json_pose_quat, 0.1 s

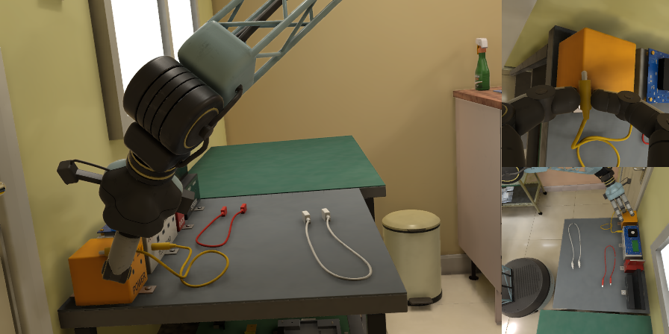R 1038 35 878, 32 -58 -75, -27 -82 51, 9, tips 0 -17 158, 30 122 159, 0 15 160, -30 123 159. Camera 1006 782 1126, -22 -96 -20, -97 24 -10
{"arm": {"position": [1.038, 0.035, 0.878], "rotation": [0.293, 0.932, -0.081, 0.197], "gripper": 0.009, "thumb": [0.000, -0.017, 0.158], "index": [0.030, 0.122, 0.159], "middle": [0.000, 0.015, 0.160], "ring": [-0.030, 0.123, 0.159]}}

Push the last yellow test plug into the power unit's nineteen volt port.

{"arm": {"position": [1.037, 0.034, 0.876], "rotation": [0.314, 0.927, -0.075, 0.192], "gripper": 0.000, "thumb": [0.000, -0.011, 0.154], "index": [0.030, 0.121, 0.160], "middle": [0.000, 0.005, 0.155], "ring": [-0.030, 0.122, 0.159]}}
